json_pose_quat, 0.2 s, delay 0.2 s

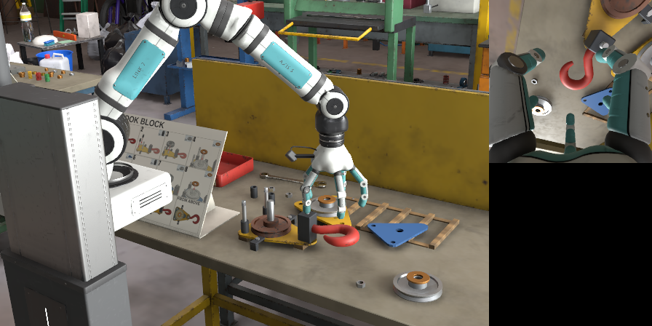R 411 -406 157, 0 -1 -100, 90 -44 1, 127, tips 0 -72 147, 68 -22 147, 42 58 147, -42 58 146, -68 -22 147. Base. Camera -907 -1144 833, 74 57 -35, 59 -80 -4
{"arm": {"position": [0.411, -0.406, 0.157], "rotation": [0.004, 0.848, 0.530, 0.000], "gripper": 0.127, "thumb": [0.000, -0.072, 0.147], "index": [0.068, -0.022, 0.147], "middle": [0.042, 0.058, 0.147], "ring": [-0.042, 0.058, 0.146], "little": [-0.068, -0.022, 0.147]}, "base": [0.000, 0.000, 0.000]}

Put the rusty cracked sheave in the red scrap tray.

{"arm": {"position": [0.425, -0.281, 0.163], "rotation": [-0.001, 0.823, 0.569, 0.002], "gripper": 0.128, "index": [0.069, -0.022, 0.147]}}
